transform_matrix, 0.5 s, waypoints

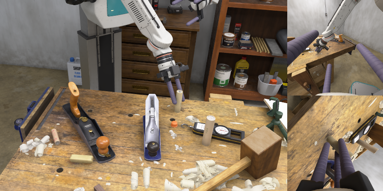R 741 -157 47, 59 -6 -81, 48 82 29, 29. L 485 100 295, 24 -97 -8, -93 -26 25, 116. Camera 1424 -881 722, -65 52 -56, 61 79 4
right matrix: -0.648 0.483 0.589 0.741 0.562 0.825 -0.057 -0.157 -0.513 0.294 -0.806 0.047; gripper: 0.029
left matrix: 0.261 -0.934 0.244 0.485 -0.017 -0.257 -0.966 0.100 0.965 0.248 -0.083 0.295; gripper: 0.116

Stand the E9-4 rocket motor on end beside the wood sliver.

right matrix: -0.653 0.485 0.582 0.740 0.566 0.823 -0.050 -0.157 -0.503 0.297 -0.812 0.045; gripper: 0.050
left matrix: 0.261 -0.934 0.244 0.485 -0.018 -0.258 -0.966 0.100 0.965 0.247 -0.084 0.295
